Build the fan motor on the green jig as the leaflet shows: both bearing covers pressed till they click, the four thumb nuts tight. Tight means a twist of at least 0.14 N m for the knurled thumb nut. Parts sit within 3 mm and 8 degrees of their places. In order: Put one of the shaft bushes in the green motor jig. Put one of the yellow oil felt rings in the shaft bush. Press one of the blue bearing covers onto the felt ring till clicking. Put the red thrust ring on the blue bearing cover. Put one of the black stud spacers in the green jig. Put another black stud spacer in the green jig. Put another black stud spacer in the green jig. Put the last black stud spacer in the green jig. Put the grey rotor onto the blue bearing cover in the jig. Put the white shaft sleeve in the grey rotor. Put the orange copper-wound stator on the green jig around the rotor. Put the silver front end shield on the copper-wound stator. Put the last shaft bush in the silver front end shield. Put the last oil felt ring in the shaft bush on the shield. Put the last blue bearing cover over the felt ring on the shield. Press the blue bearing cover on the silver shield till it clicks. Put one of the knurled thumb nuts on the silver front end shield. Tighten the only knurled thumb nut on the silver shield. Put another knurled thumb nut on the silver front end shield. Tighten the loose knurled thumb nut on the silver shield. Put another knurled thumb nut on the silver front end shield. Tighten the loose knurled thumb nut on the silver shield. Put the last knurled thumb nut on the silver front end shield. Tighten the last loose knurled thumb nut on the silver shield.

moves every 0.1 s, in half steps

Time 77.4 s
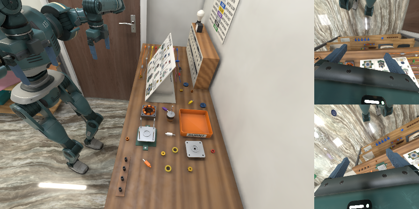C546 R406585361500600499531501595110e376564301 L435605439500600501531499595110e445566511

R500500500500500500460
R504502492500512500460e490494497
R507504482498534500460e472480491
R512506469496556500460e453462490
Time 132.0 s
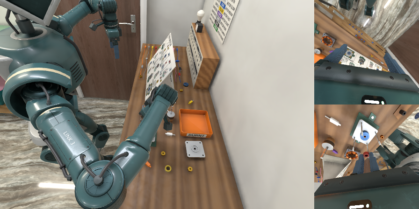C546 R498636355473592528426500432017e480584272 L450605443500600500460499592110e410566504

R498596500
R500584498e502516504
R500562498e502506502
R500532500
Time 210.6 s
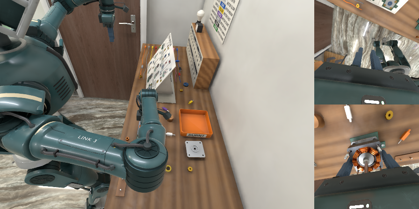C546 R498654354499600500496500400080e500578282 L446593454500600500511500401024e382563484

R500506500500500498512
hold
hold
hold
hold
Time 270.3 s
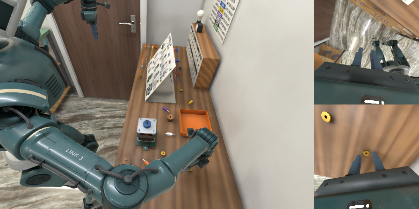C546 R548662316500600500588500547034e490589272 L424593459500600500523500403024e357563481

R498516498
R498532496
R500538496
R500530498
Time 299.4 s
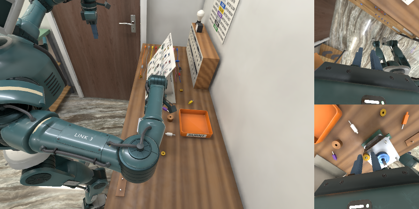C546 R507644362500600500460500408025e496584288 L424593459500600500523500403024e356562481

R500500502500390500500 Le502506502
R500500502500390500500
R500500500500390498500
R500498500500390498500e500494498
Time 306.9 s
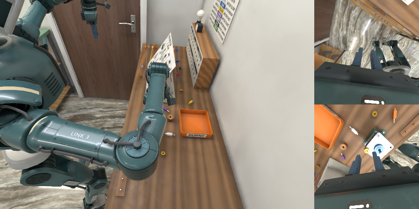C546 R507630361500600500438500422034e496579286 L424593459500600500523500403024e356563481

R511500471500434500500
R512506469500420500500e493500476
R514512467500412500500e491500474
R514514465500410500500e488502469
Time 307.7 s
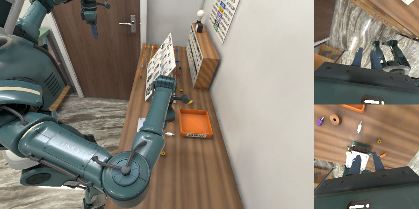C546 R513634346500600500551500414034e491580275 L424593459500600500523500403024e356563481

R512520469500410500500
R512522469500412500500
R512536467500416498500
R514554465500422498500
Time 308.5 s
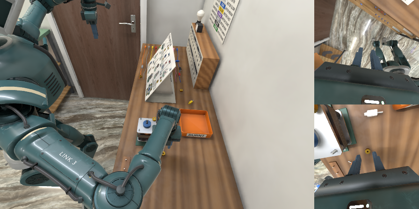C546 R518655334500600500600500500034e487587267 L424593459500600500523500403024e356563481

R502534494500486498500
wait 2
R500500500500500500500
R500500500
R500502500
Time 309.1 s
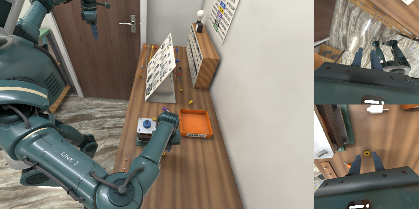C546 R518662333500600500600500509034e487588267 L424593459500600500523500403024e356563481

R500516498
R502532494
R500538494
R500532498
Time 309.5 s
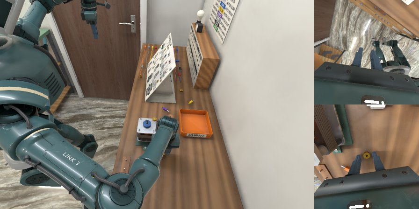C546 R518667332500600500600500509034e487590268 L424593459500600500523500403024e356563481

R500518500
hold
hold
R500500500500500500475
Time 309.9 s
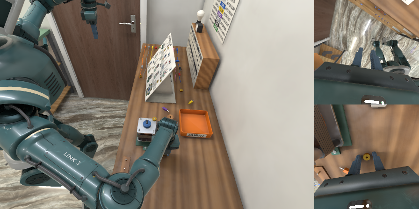C546 R518670332500600500600500509033e487591268 L424593459500600500523500403024e356563481

hold
hold
hold
hold
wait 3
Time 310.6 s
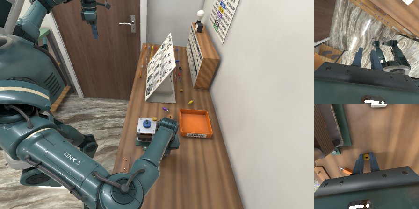C546 R518670332500600500600500509017e487591268 L424593459500600500523500403024e356563481

R496478502500492500500
R488454507500484500500
R479428513500470500500
R471412516500458500500
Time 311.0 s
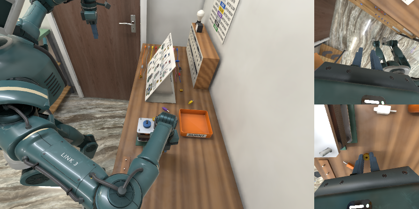C546 R517663333500600500598500518017e487588267 L424593459500600500523500403024e356563481

R469404516500452500500
R469408516500454502500
R473424513498462502500
R475446513498466500500e504476504
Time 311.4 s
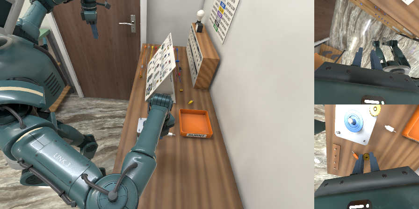C546 R510642337500600500586500552017e487583265 L424593459500600500523500403024e356563481

R475470513500464500500
R471486516500458502500
R461492520500442502500
R451490527500428500500
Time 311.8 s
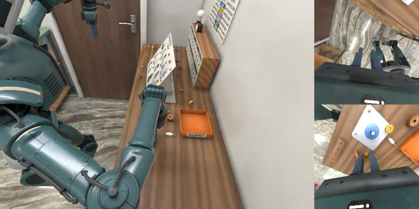C546 R503637340500600500564500577017e487581267 L424593459500600500523500403024e356563481

R445490529500422500500
R445490527500424500500
R455492522500438500500
R469494516500454500500
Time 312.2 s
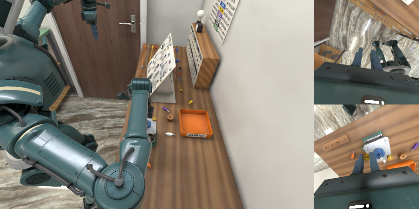C546 R492635346500600500515500599017e490581271 L424593459500600500523500403024e356563481

R484496509500474500500
hold
hold
hold
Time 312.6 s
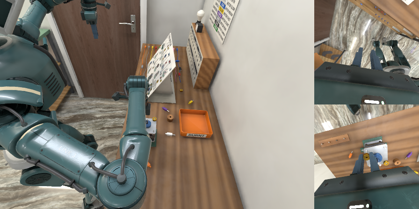C546 R490635347500600500504500600017e490581272 L424593459500600500523500403024e356563481

hold
R500514500
R502526498e500500500
R502528498e500500500
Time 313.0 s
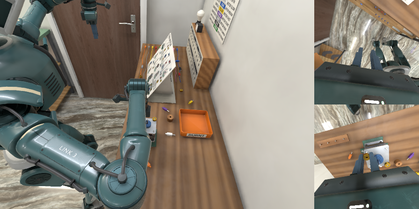C546 R490638346500600500504500600017e490581272 L424593459500600500523500403024e356563481

R500522500e500506498 Le502502500
R500518500
R500514500
R500514500
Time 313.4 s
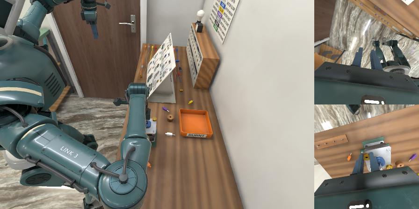C546 R490642346500600500504500600017e490582272 L424593459500600500523500403024e357563481

R500514500
R500510500
hold
hold
R500504498500544500500
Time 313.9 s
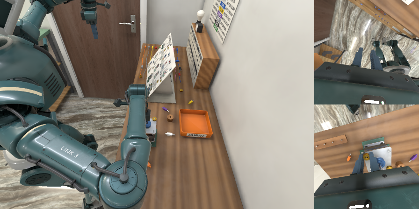C546 R490643347500600500504500600017e490583272 L424593459500600500523500403024e356563481

R500504498500588502500
R500504498500608502500
R500504498500610502500
R500504498500610502500e500498502
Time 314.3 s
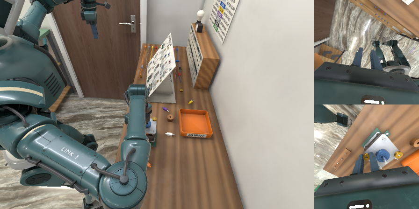C546 R490643347500600500568500573017e490584272 L424593459500600500523500403024e356563481

R498504498500610502500 Le498498500
R498504498500610500500
R498504498500610502500
R498504498500610502500
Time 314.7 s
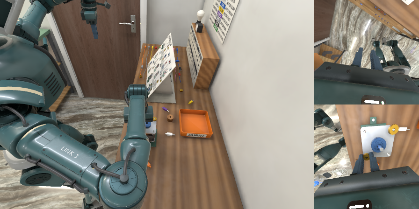C546 R490643347500600500600500502017e490583271 L424593459500600500523500403024e356563481

R498504498500610502500
R498504498500608502500
R498504498500608502500
R498504498500610502500
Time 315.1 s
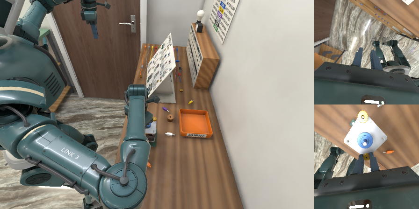C546 R490643347501600500578500437017e490585271 L424593459500600500523500403024e356563481

R498504500500610502500e500502498
R498504500500608502500
R498504500500608502500
R498504500500610504500
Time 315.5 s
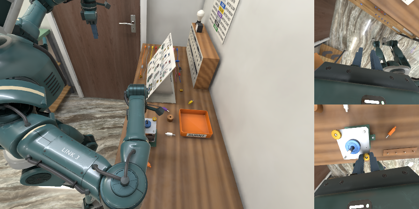C546 R490643347501600500509500400017e490585272 L424593459500600500523500403024e356562481

R500504500502610504500e500498500
R500504500502608502500
R500504500500608502500
R500504500500610502500
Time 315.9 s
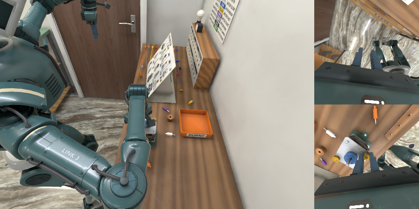C546 R490643347500600500428500431017e490586272 L424593459500600500523500403024e357563481

R500504500500602502500
R500504498500564502500
R500504498500524500500
hold
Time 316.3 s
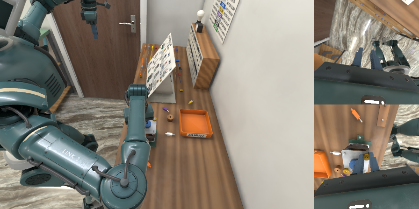C546 R490643347500600500404500473017e490587272 L424593459500600500523500403024e357563481

hold
R498504498500488500514
R498504498500472500507
R500504500500438500500
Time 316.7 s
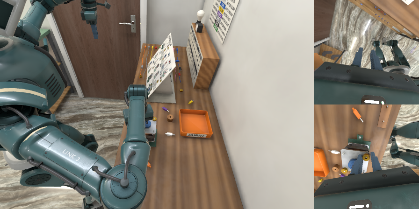C546 R490644346500600500407500464028e490587271 L424593459500600500523500403024e357563481

R500500500500406500500
R500498500500392500500
R500500500500390498500
R500500500500388498500e500494498
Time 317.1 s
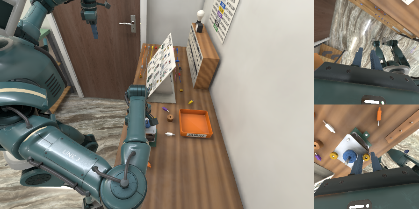C546 R490644346500600500455500411024e490587271 L424593459500600500523500403024e357563481

R500500500500388500500
R502500500500388500500
R500502500500388498500
R500500500500388498500e502490498
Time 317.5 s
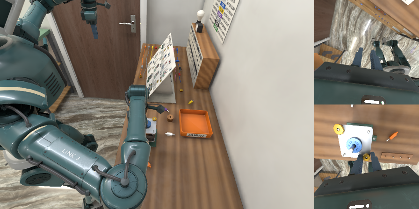C546 R490644347500600500536500407024e490586272 L424593459500600500523500403024e356563481

R500500498500388500500
R500498500500390500500
R502498500500390500500
R500500500500388498500
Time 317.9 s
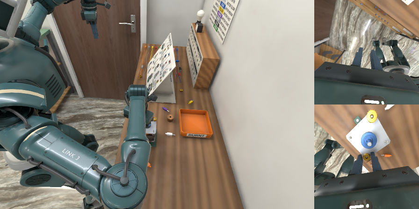C546 R490644346500600500593500462024e490585272 L424593459500600500523500403024e357564481

R500500500502388498500
R500500500500388500500e500494498
R500500500500390500500
R500500502500390500500
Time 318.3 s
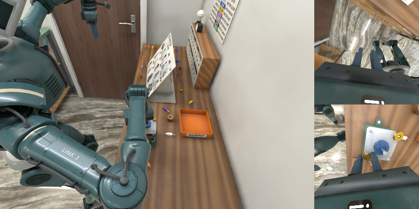C546 R490643346500600500591500542024e490585271 L424593459500600500523500403024e357563481

R502502500500388500500
R502500500500388498500
R500500500500388498500e500494498
R498500500500388500500
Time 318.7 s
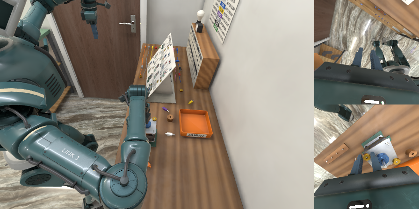C546 R490644346500600500530500595024e490584271 L424593459500600500523500403024e357563481

R500500500500388500500
R500502500500390500500
R500500500500390498500
R500500500500388498500e502490504
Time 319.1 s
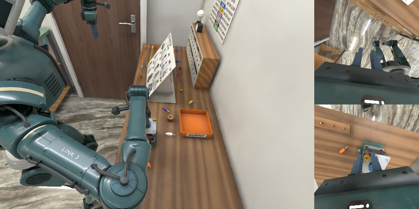C546 R490644347500600500451500587024e490584271 L424593459500600500523500403024e356563481

R500500500500388498500
R500498502500388500500
R500498500500396500500
R498502500500434500500
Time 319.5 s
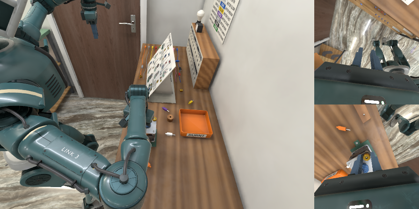C546 R490643347500600500406500533024e490583272 L424593459500600500523500403024e357564481

hold
R500500500
hold
R500500500500502500483
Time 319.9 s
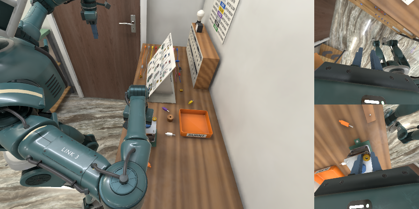C546 R490644347500600500401500515024e490583272 L424593459500600500523500403024e357564481

R500500500500512500500
R500500500500528500500
R500500500500560500500
R500500500500592500500
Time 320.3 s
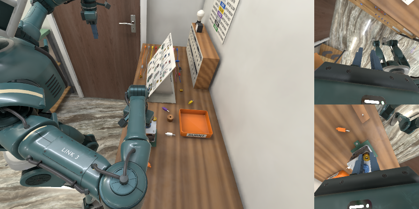C546 R490644347500600500411500545019e490584272 L424593459500600500523500403024e357564481

R500500500500608500500e500500500
R500500500500612502500
R500500500500612502500
R500500500500612502500e500500498
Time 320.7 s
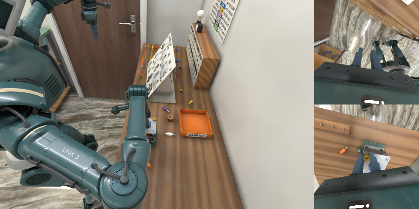C546 R490644347500600500473500596019e490584272 L424593459500600500523500403024e357563481

R500500500500612502500
R500500498500612502500
R500500498500612502500
R500500498500612500500e500496500
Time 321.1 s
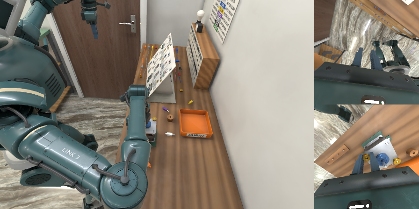C546 R490644347500600500552500585019e490585272 L424593459500600500523500403024e357563481

R500500498500612500500
R500500498500610500500
R500500498500610502500
R500500498500612502500
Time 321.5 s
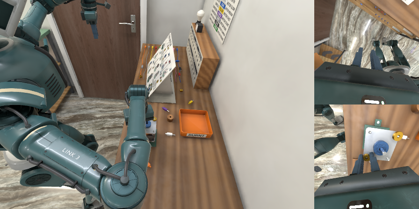C546 R490644347500600500598500521019e490585272 L424593459500600500523500403024e357563481

R500500498500612502500
R498500496500612500500e498500498
R498500496500612502500
R498500498500612502500
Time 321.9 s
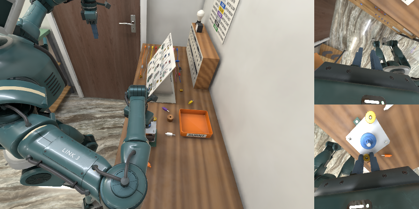C546 R490644347500600501581500442019e490586271 L424593459500600500523500403024e356562481

R498500498498612502500e502502502
R498500498498612502500
R498500498500612502500
R498500498500610502500e500496500
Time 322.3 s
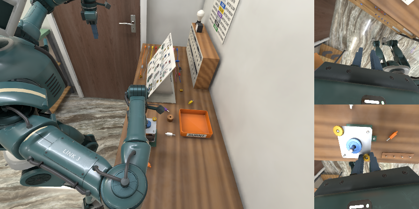C546 R490644347501600500512500401019e490586272 L424593459500600500523500403024e357563481

R498500498500610502500
R498500500500612502500
R498500500500612502500
R498500500500612502500
